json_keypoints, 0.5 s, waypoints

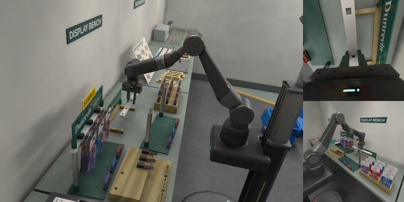R 672 -66 144, 1 0 -100, 100 0 1, 25. Base. Camera 333 1250 880, 14 -87 -47, -97 -21 10
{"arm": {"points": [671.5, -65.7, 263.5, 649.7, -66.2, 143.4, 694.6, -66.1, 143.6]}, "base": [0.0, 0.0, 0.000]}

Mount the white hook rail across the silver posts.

{"arm": {"points": [536.3, -33.6, 399.3, 525.8, -33.8, 279.3, 545.7, -34.6, 279.3]}, "base": [-0.1, 0.0, 0.000]}
